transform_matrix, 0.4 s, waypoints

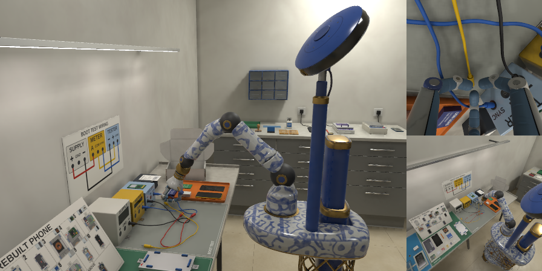R 647 -81 27, 45 5 -89, 89 11 45, 15, tips 0 -12 131, 14 9 133, -15 9 134. Base. Camera 115 1413 771, 21 -95 -24, -98 -21 -2
matrix: -0.121 0.886 0.447 0.647 0.993 0.109 0.054 -0.081 -0.001 0.451 -0.893 0.027; gripper: 0.015; thumb: 0.000 -0.012 0.131; index: 0.014 0.009 0.133; middle: -0.015 0.009 0.134
base: 0.000 0.000 0.000

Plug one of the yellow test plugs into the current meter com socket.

matrix: -0.026 0.892 0.450 0.652 1.000 0.023 0.010 -0.082 -0.001 0.451 -0.893 0.033; gripper: 0.021; thumb: 0.000 -0.017 0.133; index: 0.016 0.010 0.133; middle: -0.016 0.010 0.133
